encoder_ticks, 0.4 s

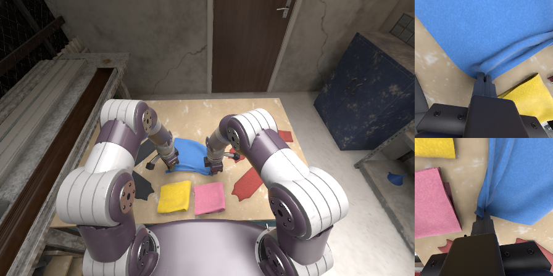R joints -24 23 54 76 0 27 -76, 405 -32 848, -1 0 -100, 98 17 -1, 3. L joints -3 25 47 86 -1 23 -45, 425 170 850, -1 1 -100, -76 -65 0, 4. Torso joints 727. Base. Head 0 52. Camera 18 1 1596, 62 0 -79, 0 -100 0
1770,2312,2659,2915,2051,2356,1186,3,2012,2334,2577,3024,2038,2307,1534,4,727,0,0,2048,2048,2639

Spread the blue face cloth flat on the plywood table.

1771,2308,2661,2918,2053,2354,1182,45,2012,2334,2577,3024,2035,2308,1537,2,727,0,0,2048,2047,2639
